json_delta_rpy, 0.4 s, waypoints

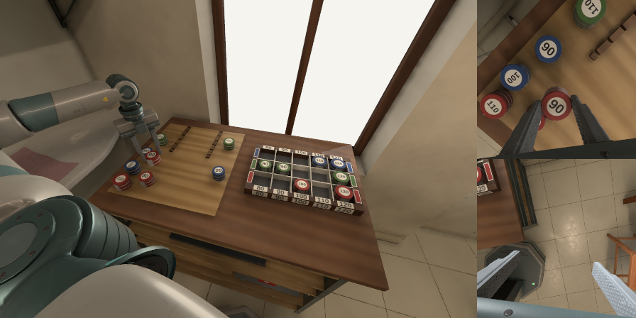R 473 -338 284, 0 0 -100, 0 -100 0, 128. L 367 635 94, 0 -1 -100, 96 -27 0, 51. Base. Head 35 43. Camera 121 48 579, 59 41 -69, 57 -82 0

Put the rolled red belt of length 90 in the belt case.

{"right": {"position": {"x": -0.2, "y": 0.1, "z": 0.1}, "rotation": {"roll": 0.1, "pitch": -0.1, "yaw": 0.0}}, "left": {"position": {"x": 30.5, "y": -69.0, "z": 21.1}, "rotation": {"roll": 0.4, "pitch": 0.3, "yaw": -0.9}, "grip": 0.32}, "base": {"forward": 0.1, "left": 0.0, "turn_left": 0.0}}
